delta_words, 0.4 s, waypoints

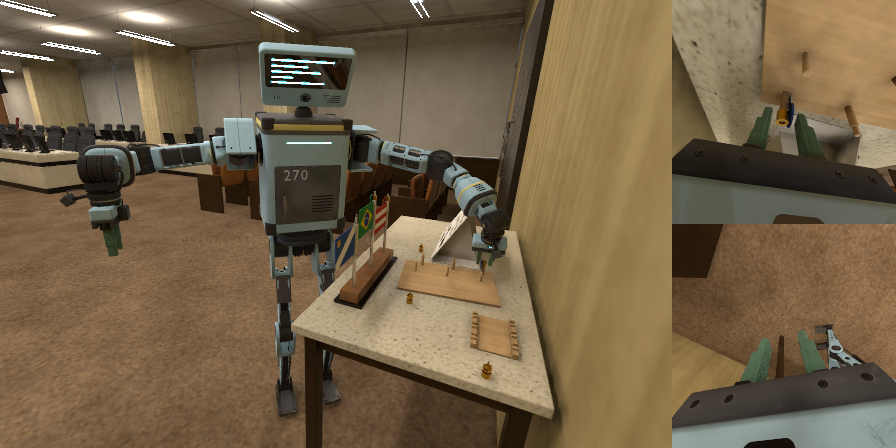R -579 329 780, 0 100 0, -36 0 93, 38. L 581 501 1120, 14 90 41, -94 0 34, 33. Base. Camera 568, 1 31 95, 100 -2 0

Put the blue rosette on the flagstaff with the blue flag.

R right 0 L up 1 close 6 B500500500
